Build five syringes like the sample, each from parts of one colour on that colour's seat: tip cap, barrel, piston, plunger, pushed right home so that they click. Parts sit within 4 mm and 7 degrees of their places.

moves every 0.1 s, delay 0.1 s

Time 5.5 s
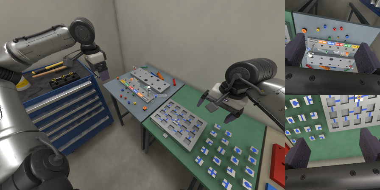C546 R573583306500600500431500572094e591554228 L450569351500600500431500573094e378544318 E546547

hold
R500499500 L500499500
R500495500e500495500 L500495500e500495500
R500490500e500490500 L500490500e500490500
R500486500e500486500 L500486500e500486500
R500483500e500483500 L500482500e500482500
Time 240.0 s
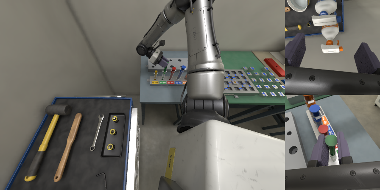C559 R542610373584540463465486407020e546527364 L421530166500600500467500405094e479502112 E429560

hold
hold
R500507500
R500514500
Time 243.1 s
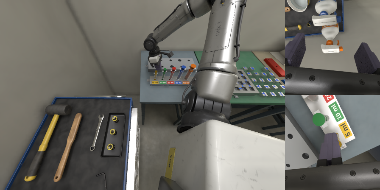C559 R530620374530594484465496407000e567520359 L421530166500600500467500405094e479502112 E429560

R490505500512500523500
R493508499509500517500
R496512500505500509500
R499515500
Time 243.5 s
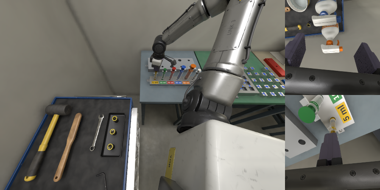C559 R526623374501600500465500406000e577517353 L421530166500600500467500405094e479502112 E429560

R500515499
R501516497
R502519495
R502521494
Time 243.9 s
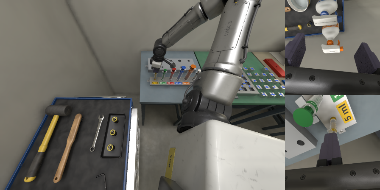C559 R526626374500600501465501406000e576519354 L421530166500600500467500405094e479502112 E429560

hold
R500502495500500500510 L500499497
R500502496500500500505
hold
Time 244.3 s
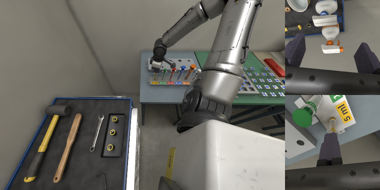C559 R526626373500600502465501406000e577518355 L421530166500600500467500405094e479502112 E429560

hold
hold
hold
R500502499
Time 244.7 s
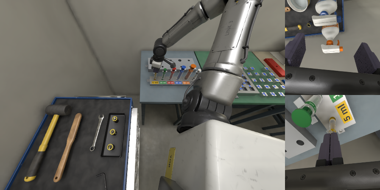C559 R526626374500600502465501406000e577518354 L421530166500600500467500405094e479502112 E429560

R501501499
R501501499
hold
hold
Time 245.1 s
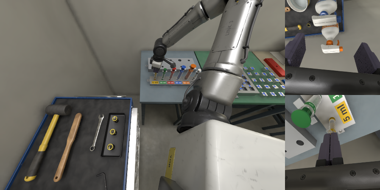C559 R526626373500600501465501406000e577518354 L421530166500600500467500405094e479502112 E429560

hold
R502494500499500500500
R505486500498500500500
R513482501
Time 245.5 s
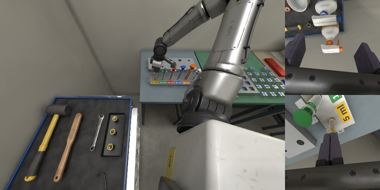C559 R527624373500600501465500406000e578518354 L421530166500600500467500405094e479502112 E429560

R523483502
R531487502
R533494502
R523504501
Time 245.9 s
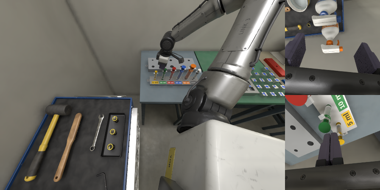C559 R537618374500600500465500406000e585513347 L421530166500600500467500405094e479502112 E429560

R510511499
R501514497e492502508
R499514496
R500515495
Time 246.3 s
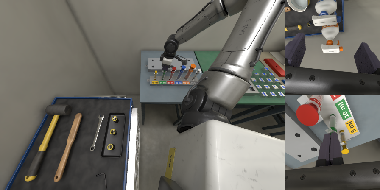C559 R541622374500600500465500406000e587514346 L421530166500600500467500405094e479503112 E429560

R500519494
R500519494
hold
hold
hold
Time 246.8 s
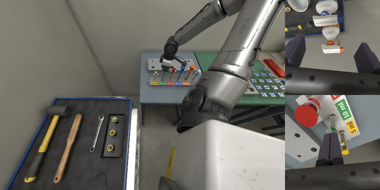C559 R541622373500600501465500406000e586513346 L421531166500600500467500405094e479503111 E429560

R500511496
R501504497
R502494498
R505484500
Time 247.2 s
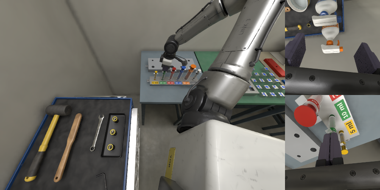C559 R541621373500600500465500406000e587513346 L421530166500600500467500405094e479502112 E429560

R514481502
R524484501
R531492499
R531499499
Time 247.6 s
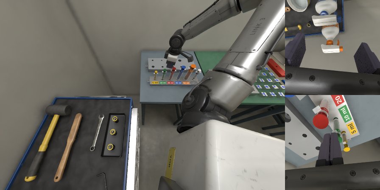C559 R549615373500600500465500406000e592510339 L421530166500600500467500405094e479502112 E429560

R521506500
R509512500
R501515499
R499515499
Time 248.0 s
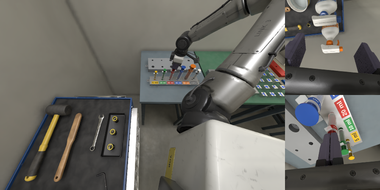C559 R556618373500600500465500406000e597511336 L421530166500600500467500405094e479502112 E429560

R499514498
R499518496
R499518495499500500500e491506511
R499517495
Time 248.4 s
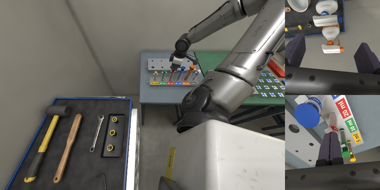C559 R556619373500600500465500406000e596511337 L421531166500600500467500405094e479503112 E429560

hold
hold
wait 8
R499509496
R500500497
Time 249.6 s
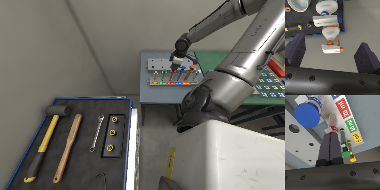C559 R556619373500600500465500406000e595510337 L421531166500600500467500405094e479502112 E429560

R504489499
R510479501
R523477501
R534484499
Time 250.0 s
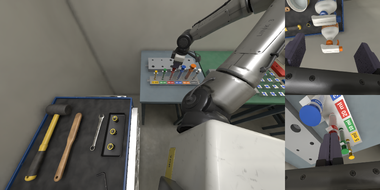C559 R558614373500600500465500406000e598509333 L421530166500600500467500405094e479502112 E429560

R531494498
R522501500
R511502501
hold
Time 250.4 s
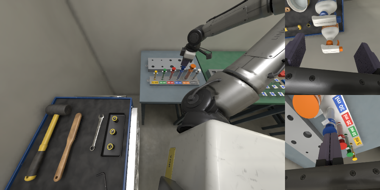C559 R570610373500600500465499406000e606509325 L421530166500600500467500405094e479502112 E429560

hold
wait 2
R500501500
hold
R500502500
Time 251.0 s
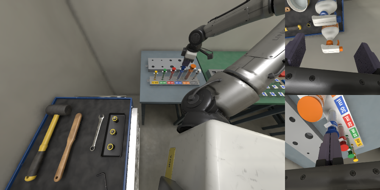C559 R571610373500600500465500406000e606509324 L421530166500600500467500405094e479502112 E429560

hold
hold
hold
L500500500
Re497496503 L500497500e500497500
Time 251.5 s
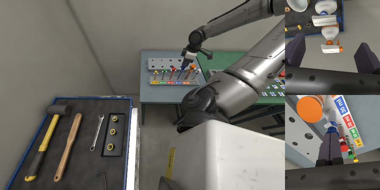C559 R571611373500600500465500406000e606509325 L421530166500600500467500405094e479502112 E429560

R500501500e496494506 L500493500e500493500
Re497493509 L500490500e500489500
Re497492510 L500488500e500487500
Re496490512 L500485500e500484500
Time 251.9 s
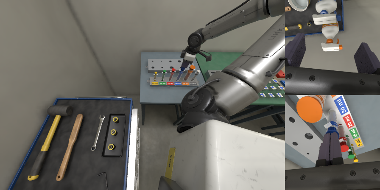C559 R571614373500600500465500406000e605510327 L421530166500600500467500405094e479503112 E429560

Re496489513 L500482500e500482500
Re495488515 L500481500e500481500
Re495488515 L500481500e500480500
Re495489515 L500480500e500480500
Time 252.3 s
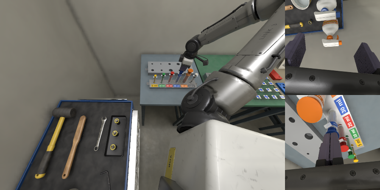C559 R571622373500600500465500406000e603513332 L421530166500600500467500405094e479503112 E429560

Re494489515 L500480500e500480500
Re494489515 L500481500e499481500
Re494491513 L500483500e499483499
Re495492511 L500486500e500485500
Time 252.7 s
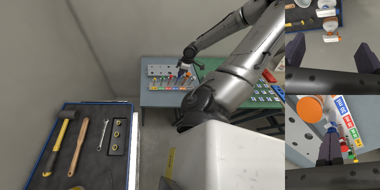C559 R571631373500600499465499406000e601517338 L421530166500600500467500405094e479503112 E429560

R500499500e496494508 L500489500e500488500
Re497495506 L500491500e500491500
L500494500
hold
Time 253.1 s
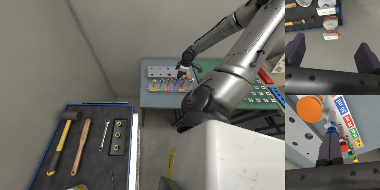C559 R571636373500600499465499406000e599519342 L421530166500600500467500405094e479503112 E429560

hold
hold
R499505501
R499511501
R499514500
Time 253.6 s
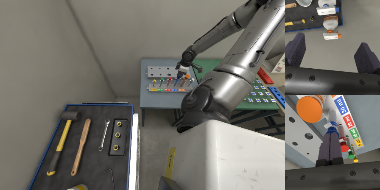C559 R571636373500600500465500406000e599520343 L421530166500600500467500405094e479502112 E429560

R499514498
R499514497
R498517495
R498518494
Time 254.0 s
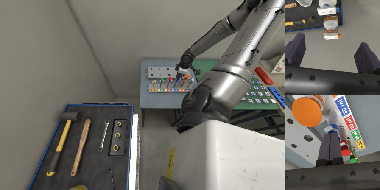C559 R571640374500600500465500406000e597522346 L421530166500600500467500405094e479502112 E429560

L499499497
hold
hold
R499509496
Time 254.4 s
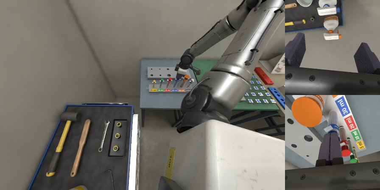C559 R571640373500600500465500406000e597522346 L421531166500600500467500405094e479503112 E429560

R501501497
R505490499500500500500
R512480501
R524481501
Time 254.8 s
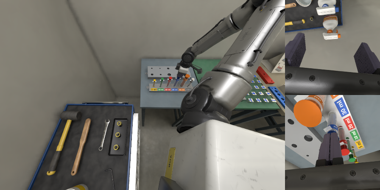C559 R572637373500600500465500406000e598520344 L421530166500600500467500405094e479502112 E429560

R534490499
R530501499
R521508500
R509513500
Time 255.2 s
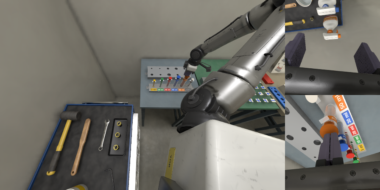C559 R584634373500600500465500406000e606518336 L421530166500600500467500405094e479502112 E429560

R502516499
R499515499
R498517497
R497518495
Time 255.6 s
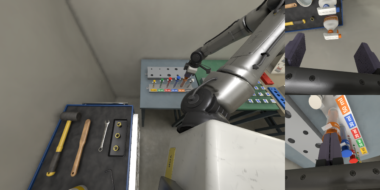C559 R586637374500600501465501407000e606521337 L421530166500600500467500405094e479502112 E429560

R497518494
hold
hold
R499511496
R500504496
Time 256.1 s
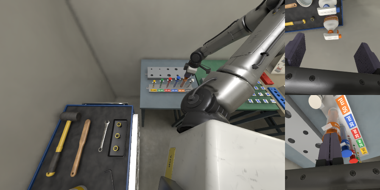C559 R586637373501600501465501406000e606521337 L421531166500600500467500405094e479503112 E429560

R501496494
R502489490500500500540
R503484477
R504485463
